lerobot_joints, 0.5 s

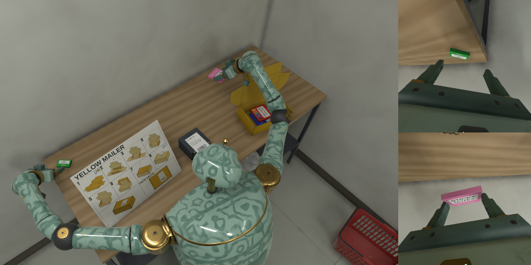R joints 115 52 -51 75 118 -104 28, 700 -360 1074, 63 32 -71, -45 89 0, 75. L joints 113 66 -91 54 142 -70 -31, 702 536 876, 63 -35 -70, 48 88 0, 94. Torso joints 127. Base. Camera -198 274 2057, 51 -30 -80, -49 -87 1
{"right_j1.pos": 114.7, "right_j2.pos": 52.4, "right_j3.pos": -51.3, "right_j4.pos": 75.1, "right_j5.pos": 117.8, "right_j6.pos": -104.3, "right_j7.pos": 27.7, "right_grip.pos": 68, "left_j1.pos": 113.5, "left_j2.pos": 66.5, "left_j3.pos": -90.6, "left_j4.pos": 53.8, "left_j5.pos": 142.5, "left_j6.pos": -69.9, "left_j7.pos": -30.9, "left_grip.pos": 86, "t1.pos": 126.6, "forward.pos": 0.0, "left.pos": 0.0, "turn_left.pos": 0.0}

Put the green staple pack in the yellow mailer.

{"right_j1.pos": 114.9, "right_j2.pos": 52.4, "right_j3.pos": -51.3, "right_j4.pos": 75.2, "right_j5.pos": 117.9, "right_j6.pos": -104.5, "right_j7.pos": 27.9, "right_grip.pos": 67, "left_j1.pos": 115.1, "left_j2.pos": 60.5, "left_j3.pos": -94.3, "left_j4.pos": 50.4, "left_j5.pos": 144.3, "left_j6.pos": -68.2, "left_j7.pos": -31.6, "left_grip.pos": 86, "t1.pos": 125.7, "forward.pos": -0.1, "left.pos": -0.1, "turn_left.pos": 0.0}
